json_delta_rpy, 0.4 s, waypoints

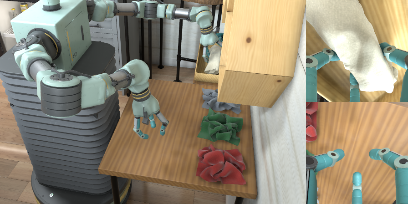R 462 -238 110, 25 0 -97, -93 26 -25, 50, tips 0 -33 146, 29 16 146, -28 17 147. L 645 448 45, 32 1 -95, 95 0 32, 63, tips 0 49 147, 26 -22 145, -27 -22 145. Base. Camera 618 -999 846, -16 77 -62, 98 20 0

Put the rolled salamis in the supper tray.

{"right": {"position": {"x": -0.1, "y": -0.1, "z": 0.1}, "thumb": {"thumb_x": 0.0, "thumb_y": -0.8, "thumb_z": 0.0}, "index": {"index_x": -0.1, "index_y": -0.2, "index_z": 0.0}, "middle": {"middle_x": -0.1, "middle_y": -0.8, "middle_z": -0.2}}, "left": {"position": {"x": 11.4, "y": 0.0, "z": -5.2}, "rotation": {"roll": 0.3, "pitch": -1.5, "yaw": 0.0}, "grip": 0.34, "thumb": {"thumb_x": 0.0, "thumb_y": -17.9, "thumb_z": -3.0}, "index": {"index_x": -5.5, "index_y": 9.4, "index_z": -1.9}, "middle": {"middle_x": 6.3, "middle_y": 10.5, "middle_z": -2.5}}}
